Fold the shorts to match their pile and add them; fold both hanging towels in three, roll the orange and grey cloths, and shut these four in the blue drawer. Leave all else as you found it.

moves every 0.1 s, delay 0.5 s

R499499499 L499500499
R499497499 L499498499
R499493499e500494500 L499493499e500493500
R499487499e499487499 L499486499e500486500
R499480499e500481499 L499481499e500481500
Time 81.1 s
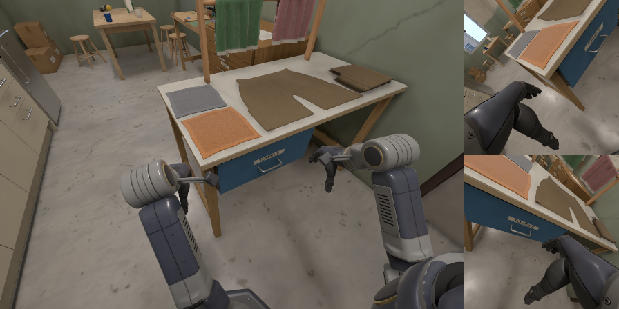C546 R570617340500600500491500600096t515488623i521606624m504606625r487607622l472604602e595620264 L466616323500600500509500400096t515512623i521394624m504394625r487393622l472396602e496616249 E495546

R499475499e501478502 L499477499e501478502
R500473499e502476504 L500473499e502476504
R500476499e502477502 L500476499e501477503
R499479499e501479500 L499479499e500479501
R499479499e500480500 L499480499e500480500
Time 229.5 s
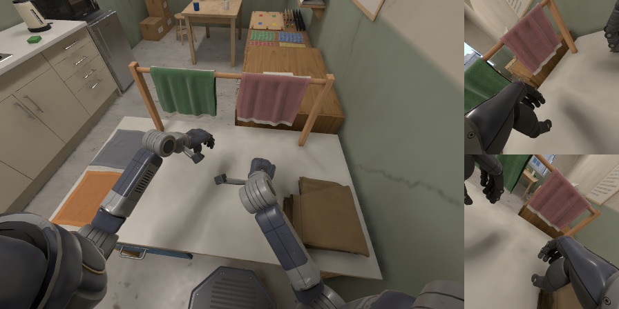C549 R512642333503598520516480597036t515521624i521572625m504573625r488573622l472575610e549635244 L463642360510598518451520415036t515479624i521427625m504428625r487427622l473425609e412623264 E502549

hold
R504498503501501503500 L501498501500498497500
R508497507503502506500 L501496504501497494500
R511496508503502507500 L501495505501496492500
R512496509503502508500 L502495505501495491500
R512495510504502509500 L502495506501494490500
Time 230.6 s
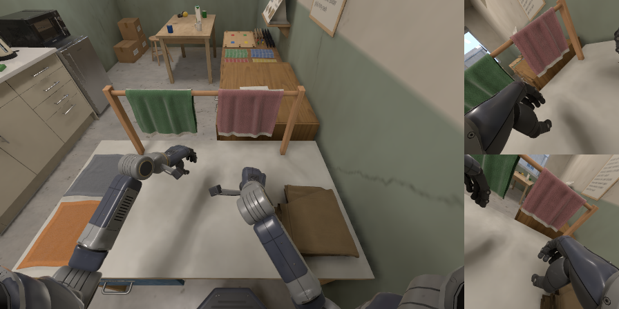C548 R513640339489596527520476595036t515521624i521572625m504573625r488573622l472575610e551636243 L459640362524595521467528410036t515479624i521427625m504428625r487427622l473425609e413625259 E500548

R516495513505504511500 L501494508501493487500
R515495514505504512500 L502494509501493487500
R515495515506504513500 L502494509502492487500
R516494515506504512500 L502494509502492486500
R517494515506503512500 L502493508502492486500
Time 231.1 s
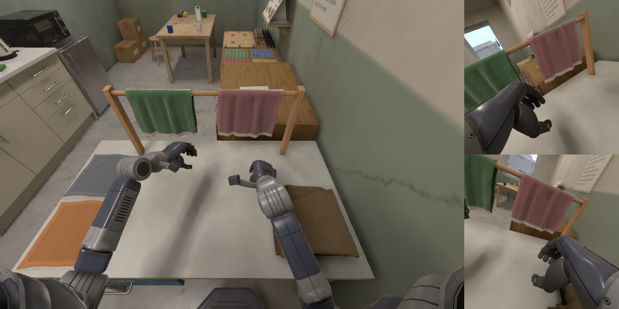C548 R519638346474590534530474592036t515521624i521572625m504573625r488573622l472575610e552636240 L460637366540588526483535408036t515479624i521427625m504428625r487427622l473425609e417627257 E500548

R517494515506503513500 L502493508501492486500
R517495516506504513500 L502494509501492485500
R516494516506504513500 L503494509502492485500
R516494516505504513500 L503493509502492486500
R516495515505504513500 L502494509502492486500
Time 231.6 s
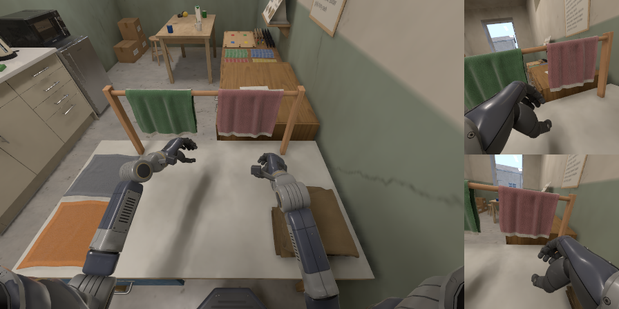C548 R526635355457578545542473587036t515521624i521572625m504573625r488573622l472575610e552636239 L462634372557574535506539408036t515479624i521427625m504428625r487427622l473425609e421630256 E500548

R516495515506504513500 L502494509502492486500
R516494516506504513500 L503494509501492485500
R516495516506504513500 L503494508501492485500
R516495515505504513500 L503494508502492486500
R515495514505504512500 L503494508502493487500
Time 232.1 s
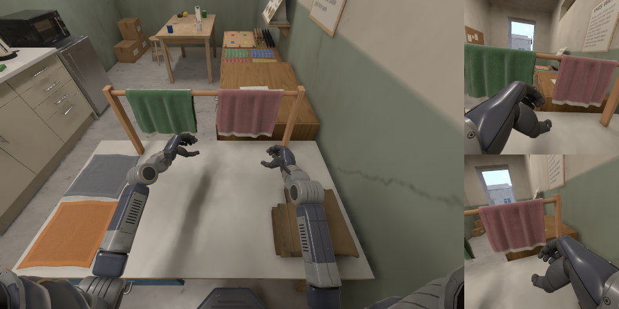C548 R535631365443561556554476581036t515521624i521572625m504573625r488573622l472575610e550636242 L463630378569556546530536412036t515479624i521427625m504428625r487427622l473425609e426631256 E500548

R514495514505504512500 L504494508501493487500
R513495514505503512500 L503494508501493487500
R513496514505503511500 L503495508501493487500
R513496513505504510500 L502495508501493488500
R512496512505504510500 L503495507501493488500
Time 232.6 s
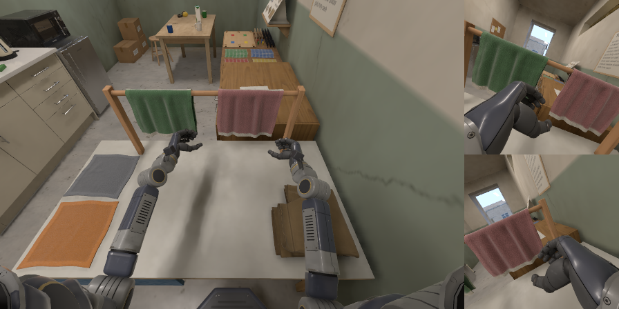C548 R543628374436539566565483574036t515521624i521572625m504573625r488573622l472575610e549636247 L465626383574535558551527418036t515479624i521427625m504428625r487427622l473425609e430632257 E500548

R511496511504503510500 L503495506502493489500
R511496511504503510500 L503496505502494490500
R511496511504503509500 L502496505501495490500
R509497510503502508500 L502495506501495491500
R508497509503502507500 L502495505501495492500
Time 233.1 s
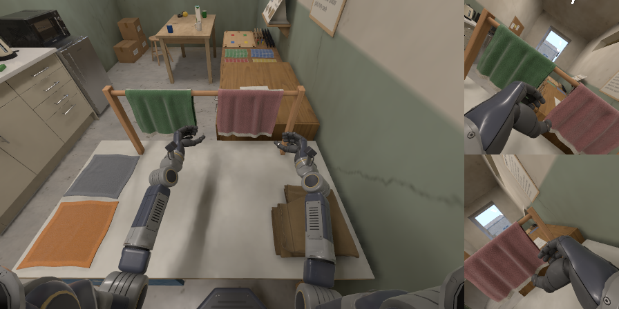C548 R550625383434519573572490568036t515521624i521572625m504573625r488573622l472575610e549635253 L466623389572517568566514427036t515479624i521427625m504428625r487427622l473425609e439633258 E500548

R506497507503502506500 L502497504500496492500
R504497503502501504500
hold
hold
hold
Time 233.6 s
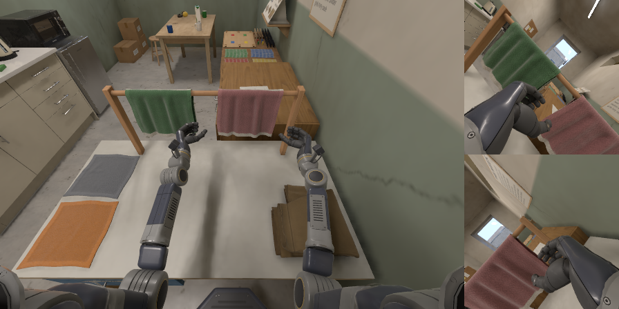C548 R555623389435504576576498565036t515521624i521572625m504573625r488573622l472575610e549634258 L468620392566503575575503434036t515479624i521427625m504428625r487427622l473425609e451633260 E500548

hold
hold
R499500499
L500499500
R499499499
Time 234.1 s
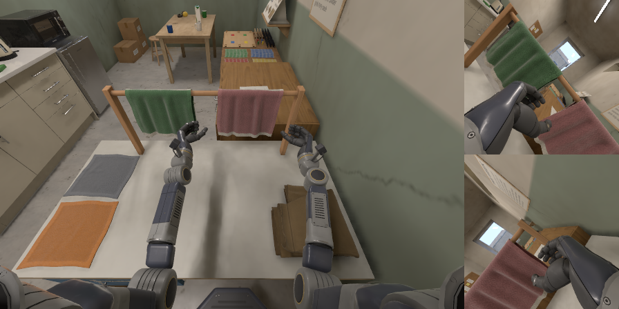C548 R556622390436500577577500564036t515521624i521572625m504573625r488573622l472575610e549633259 L468620393565501576576500435036t515479624i521427625m504428625r487427622l473425609e454633260 E500548

L499499499
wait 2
R500501499 L500501499
R500505499e498506502 L500506499e501506501
R500512499e498514501 L500512499e502514501
R499519499e499520501 L500518499e501520501
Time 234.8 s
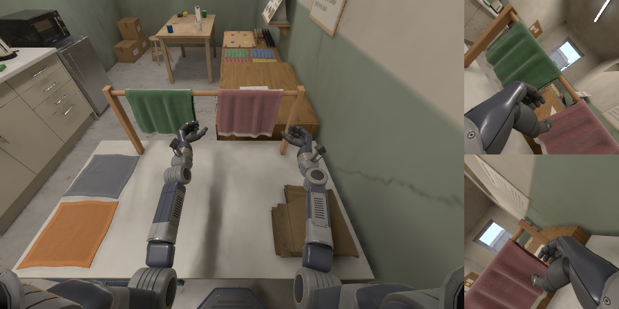C548 R556622390436500577577500564036t515521624i521572625m504573625r488573622l472575610e549633259 L468620393565501576576500435036t515479624i521427625m504428625r487427622l473425609e453633261 E500548

R499524499e500521501 L500523499e499521501
R500527499e500521500 L500527499e497521500
R500523499e500520501 L500523499e498521501
R500519498e500520501 L500520498e500520501
R499518498e500520501 L500519498e501520501
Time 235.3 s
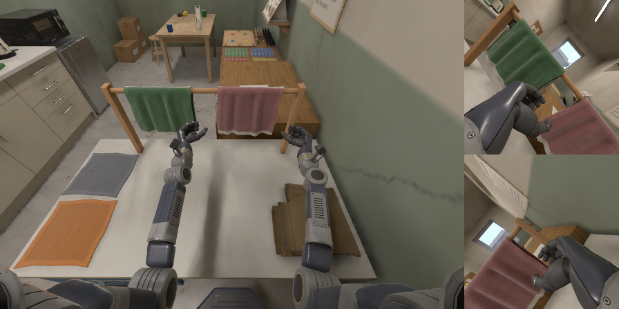C548 R556622390436500577577500564036t515521624i521572625m504573625r488573622l472575610e549633259 L468620394565501576576500435036t515479624i521427625m504428625r487427622l473425609e454633261 E500548

R500519499e500520501 L500519499e500520501
R500519499e500520502 L500518499e500520502
R500519499e500520501 L500519499e500520501
R499519499e500520501 L500519499e501520501
R500519499e500520501 L500519499e500520501
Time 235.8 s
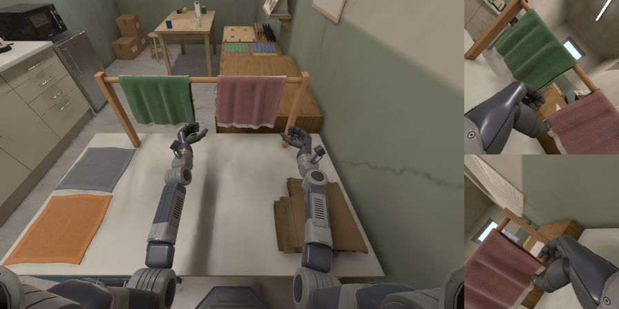C548 R556624390436500577577500564036t515521624i521572625m504573625r488573622l472575610e549634259 L468622393565501576576500435036t515479624i521427625m504428625r487427622l473425609e453633260 E500548

R500518499e500520501 L500518499e500520501
R500514499e500520502 L499515499e502520502
R499508499e500515502 L500508499e503515502
Le501506502
hold
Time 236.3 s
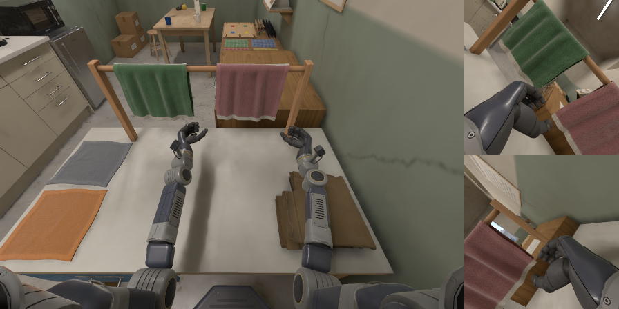C548 R556624390436500577577500564036t515521624i521572625m504573625r488573622l472575610e549633259 L468622393565501576576500435036t515479624i521427625m504428625r487427622l473425609e453633260 E500548

hold
R500500499
hold
R500499502 L501500501
R500499508 L503499506
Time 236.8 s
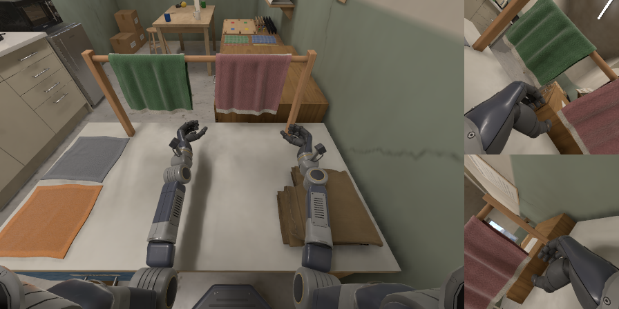C548 R556622390436500577577500564036t515521624i521572625m504573625r488573622l472575610e549633259 L468619393565500576576500435036t515479624i521427625m504428625r487427622l473425609e454633261 E500548

R500499514 L506498512501499500500
R500499519 L507498516
R501499521 L507498517
R501499520 L507498517
R500499519 L507498515
R499499516 L506498513500500499500
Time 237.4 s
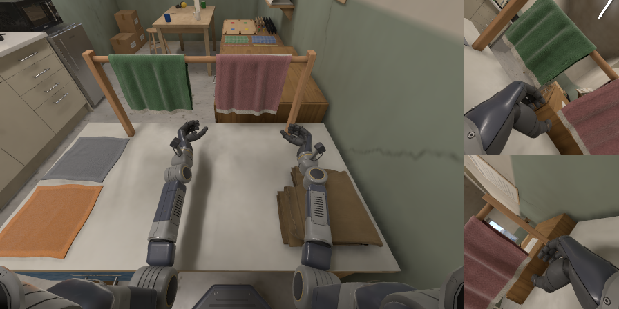C548 R556622393436500577577500564036t515521624i521572625m504573625r488573622l472575610e549632263 L468619396565500576576500435036t515479624i521427625m504428625r487427622l473425609e455632264 E500548

R500499512500501500500 L504498509
R500499505 L502498504
hold
hold
hold
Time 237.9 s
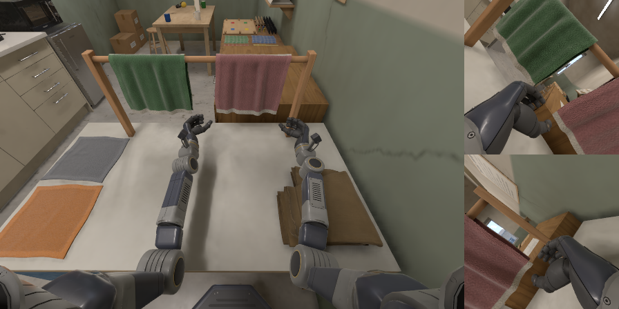C548 R556622405436500577577500564036t515521624i521572625m504573625r488573622l472575610e548628274 L473619406564500576576500436036t515479624i521427625m504428625r487427622l473425609e458628272 E500548

hold
hold
L499501499
hold
hold
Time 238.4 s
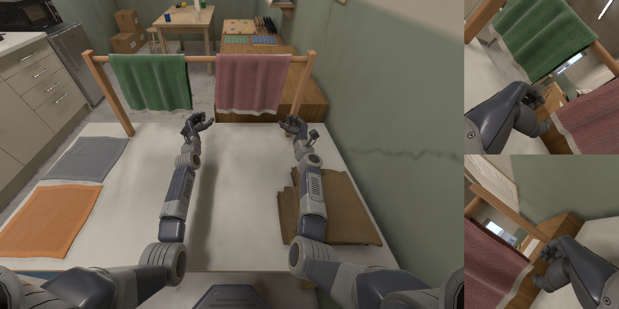C548 R556622407436500577577500564036t515521624i521572625m504573625r488573622l472575610e548627275 L473618407564499577577500436036t515479624i521427625m504428625r487427622l473425609e459627274 E500548

hold
R499499501 L501499502
R497498504 L503499505
R496498506 L504499507
R496497507 L505499508
R495498507 L505499508
R495497508500499500500 L506498508
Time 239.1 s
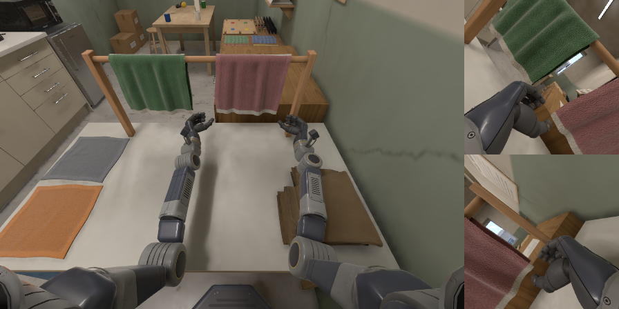C548 R556622407437500577577500563036t515521624i521572625m504573625r488573622l472575610e548627275 L473619407564499577577500436036t515479624i521427625m504428625r487427622l473425609e458627274 E500548

R494498509 L507499509500500501500
R494498509 L508499510
R494499509 L508500509
R494499510 L508499508
R493499510 L509499508
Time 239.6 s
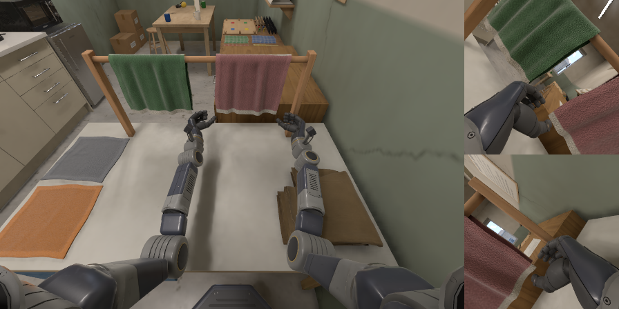C548 R554621411436500577577500564036t515521624i521572625m504573625r488573622l472575610e547625280 L476619412564499577577500436036t515479624i521427625m504428625r487427622l473425609e460624279 E500548

R492498510 L510499507
R491499507 L511499505
R490499503 L511499502
R490498500 L510498500
R490498499 L510499498e512494502
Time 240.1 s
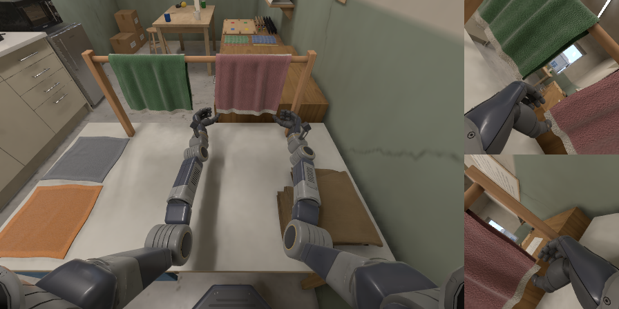C548 R550621417436500577577500564036t515521624i521572625m504573625r488573622l472575610e545621286 L481619418564500577577501436036t515479624i521427625m504428625r487427622l473425609e462620284 E500548

R491498498 L510498498e511495501
R492499497 L509499497e507496501
hold
R498499497
R500499498
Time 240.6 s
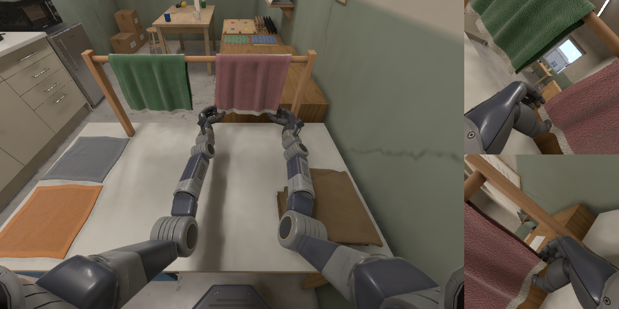C548 R546621420436500577577500564036t515521624i521572625m504573625r488573622l472575610e542618288 L486619419564500577577500436036t515479624i521427625m504428625r487427622l473425609e467617286 E500548

hold
L500499499
hold
R500498498
hold
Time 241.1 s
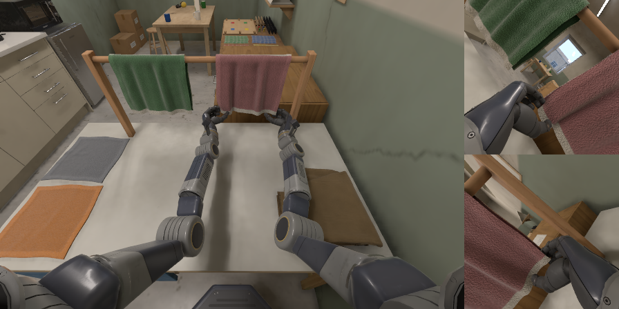C548 R543622419436500577577500564036t515521624i521572625m504573625r488573622l472575610e540619287 L489619419564500577577500436036t515479624i521427625m504428625r487427622l473425609e469617286 E500548

R500498498
hold
hold
hold
L493499496
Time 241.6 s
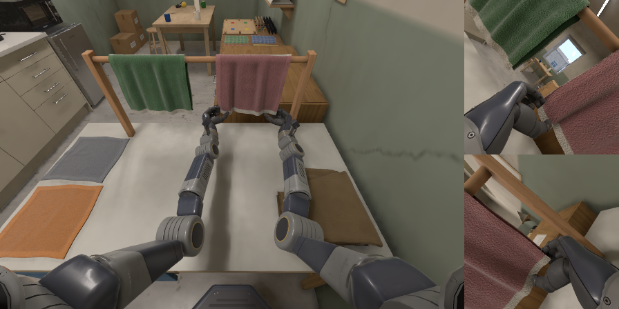C548 R543621419436500577577500564036t515521624i521572625m504573625r488573622l472575610e540619287 L489619419564500577577500436036t515479624i521427625m504428625r487427622l473425609e469617286 E500548

L485500494
L482500495
L484499498
L489499502499500499500
L493499505
L498499508
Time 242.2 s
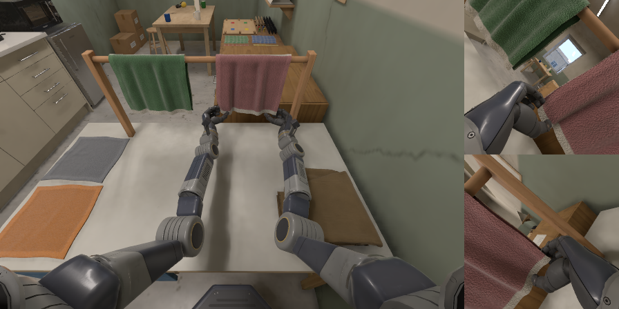C548 R543621419436500577577500564036t515521624i521572625m504573625r488573622l472575610e540619287 L486619418564500577577501436036t515479624i521427625m504428625r487427622l473425609e467618285 E500548

L501499510
L501499507
hold
hold
hold
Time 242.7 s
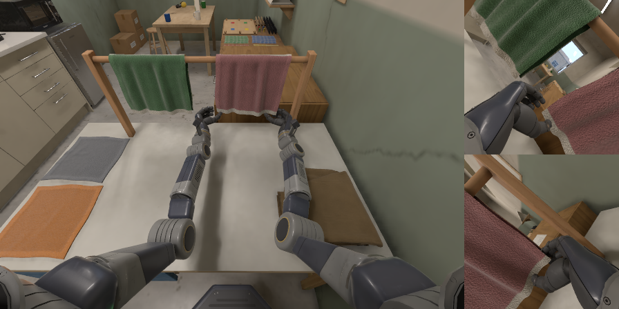C548 R543621419436500577577500564036t515521624i521572625m504573625r488573622l472575610e540619287 L481620420564500577577499436036t515479624i521427625m504428625r487427622l473425609e463618287 E500548

hold
hold
L501498499
hold
hold
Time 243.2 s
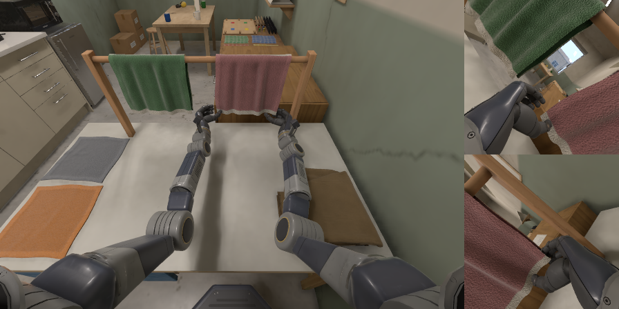C548 R543621419436500577577500564036t515521624i521572625m504573625r488573622l472575610e540619287 L481620422564500577577499436036t515479624i521427625m504428625r487427622l473425609e462616289 E500548

hold
hold
hold
hold
L503499499
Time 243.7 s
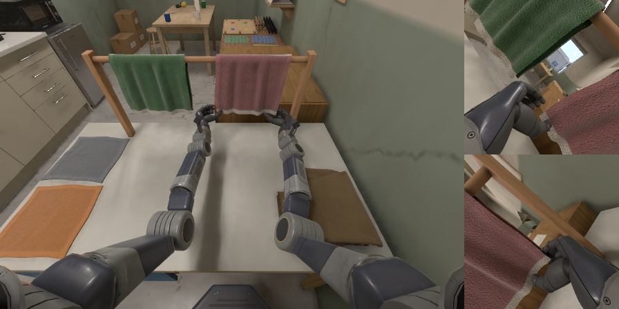C548 R543621419436500577577500564036t515521624i521572625m504573625r488573622l472575610e540619287 L482619422564500577577499436036t515479624i521427625m504428625r487427622l473425609e463616289 E500548

L507500500
L509500500501500500500
L509501499
L509500497
L510500496500501500500
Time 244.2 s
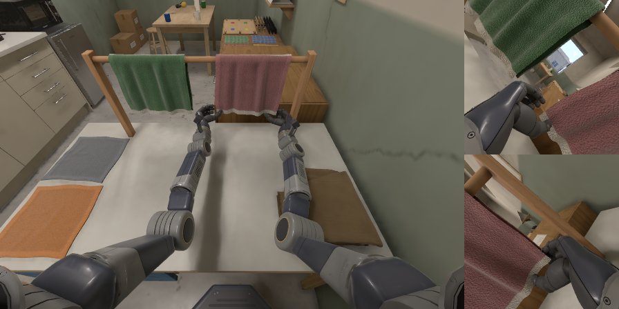C548 R543621419436500577577500564036t515521624i521572625m504573625r488573622l472575610e541619287 L483619423564500577577499436036t515479624i521427625m504428625r487427622l473425609e463616289 E500548

L509499496
L507499495
L506499494
L505500494
L503499496
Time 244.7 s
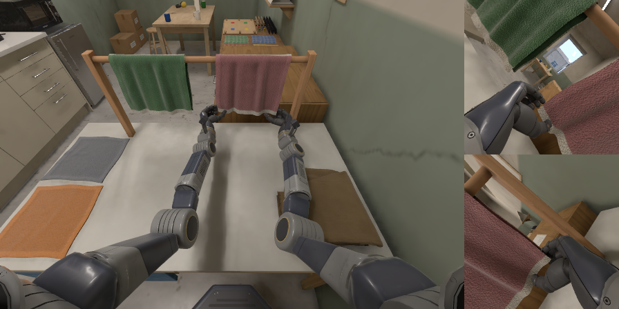C548 R543621419436500577577500564036t515521624i521572625m504573625r488573622l472575610e540619287 L487620422565500576576500435036t515479624i521427625m504428625r487427622l473425609e466615290 E500548

hold
hold
hold
hold
L499498498
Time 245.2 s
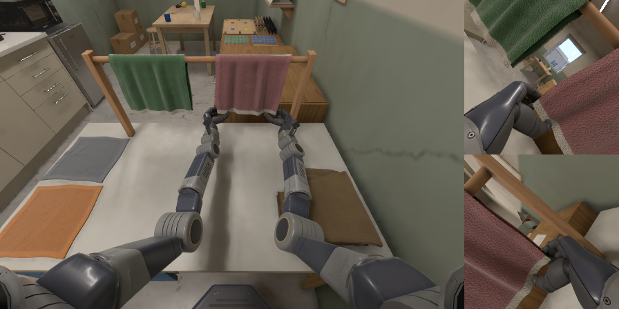C548 R543621419436500577577500564036t515521624i521572625m504573625r488573622l472575610e540619287 L490620420565500576576500435036t515479624i521427625m504428625r487427622l473425609e468615288 E500548

hold
hold
hold
hold
hold
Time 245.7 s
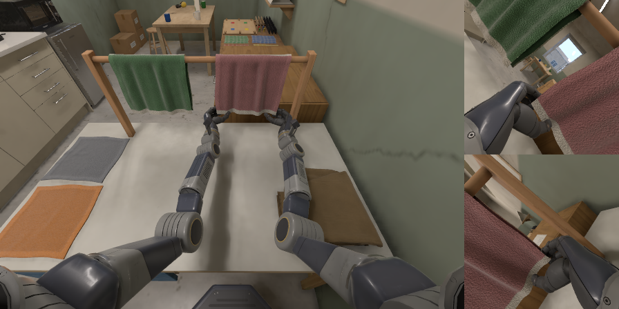C548 R543621419436500577577500564036t515521624i521572625m504573625r488573622l472575610e540619287 L490620420565500576576500435036t515479624i521427625m504428625r487427622l473425609e468615288 E500548

hold
hold
hold
hold
hold
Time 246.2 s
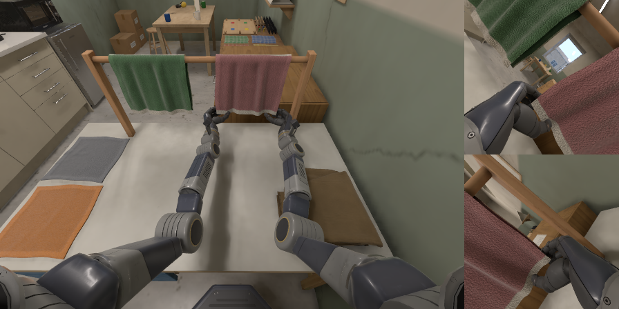C548 R543621419436500577577500564036t515521624i521572625m504573625r488573622l472575610e540619287 L490620420565500576576500435036t515479624i521427625m504428625r487427622l473425609e468616288 E500548

hold
hold
hold
hold
hold
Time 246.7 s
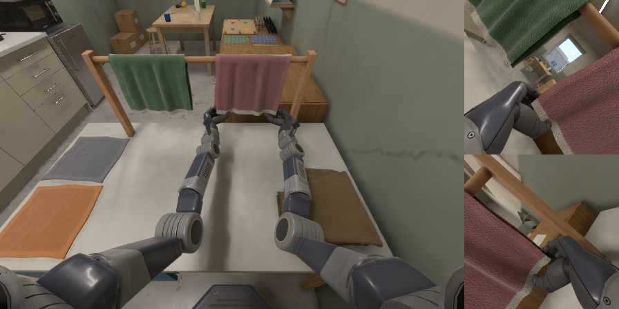C548 R543621419436500577577500564036t515521624i521572625m504573625r488573622l472575610e540619287 L490620420565500576576500435036t515479624i521427625m504428625r487427622l473425609e468616288 E500548

Rt500501500m500499500r500499500 Lt500499500i500501500m500501500r500501500
Rt500505500i500496500m500495500r500495500l500496500 Lt500495500i500505500m500505500r500505500l500504500
hold
Rt500505500i500496500m500495500r500495500l500495500 Lt500495500i500505500m500505500r500505500l500504500
Rt500504500i500496500m500495500r500495500l500495500 Lt500495500i500505500m500505500r500505500l500505500
Rt500504500i500496500m500495500r500495500l500494500 Lt500495500i500505500m500505500r500505500l500505500
Rt500504500i500496500m500495500r500495500l500494500 Lt500495500i500505500m500505500r500505500l500505500
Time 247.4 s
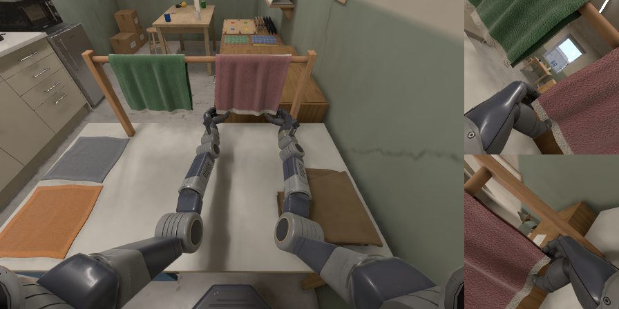C548 R543621419436500577577500564031t515524624i521570625m504570625r488570622l472573610e540619287 L490620420565500576576500435031t515476625i521430625m504430625r487430622l473427609e468616288 E500548

Rt500504500i500496500m500495500r500495500l501494500 Lt500496500i500505500m500505500r500505500l500505500
Rt500504500i500496500m500495500r500495500l501494500 Lt500495500i500505500m500505500r500505500l500506500
Rt500504500i500496500m500495500r500495500l500494500 Lt500495500i500505500m500505500r500505500l500506500
Rt500504500i500495500m500495500r500495500l500494500 Lt500495500i500506500m500505500r500505500l500506500
Rt500504500i500495500m500495500r500495500l500494500 Lt500495500i500506500m500505500r500506500l500506500
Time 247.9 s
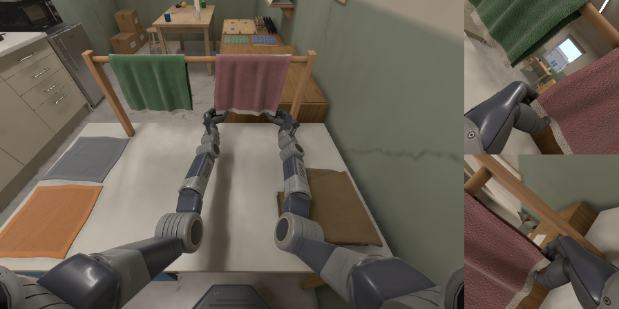C548 R543621419436500577577500564020t515529624i521565625m504563625r488563622l472565610e540619287 L490620420565500576576500435017t515470625i521437625m504437625r487437622l472434609e468616288 E500548

Rt499504500i500495500m500495500r500495500l500494500 Lt500495500i500506500m500505500r500506500l500506500
Rt499505500i500495500m500494500r500494500l500494499 Lt500493499i500507499m500506499r500506500l500506500
Rt500505500i500495500m500494500r500494500l500494499 Lt500492499i500508498m500506499r500506500l500506500
Rt500505500i500495500m500494500r500494500 Lt500495499i500508498m500507499r500505500
Rt500507499i500494499m500495499 Li500504499m500507499
